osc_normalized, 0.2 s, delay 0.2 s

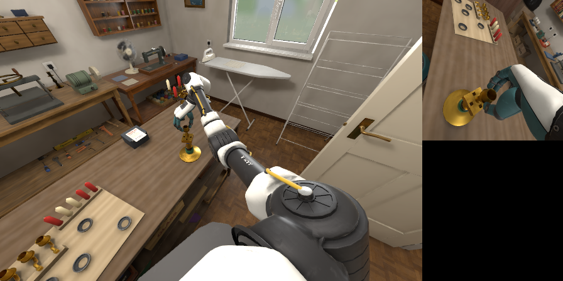R 580 -286 218, 0 0 -100, 17 98 0, 30, tips 15 24 124, 24 69 125, 6 69 125, -10 42 65, -21 39 59. Base. Head -37 46. Camera 58 -54 696, 55 -42 -72, -61 -79 0

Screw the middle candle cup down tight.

[-0.002, -0.001, 0.002, -0.001, -0.010, 0.009, 0.38, 0.000, 0.000, 0.000, 0.000, 0.000, 0.000, 0.000, 0.000, 0.000, 0.000, 0.000, 0.000, 0.000, 0.000, 0.000, 0.000, 0.000, 0.000, 0.000, 0.000]
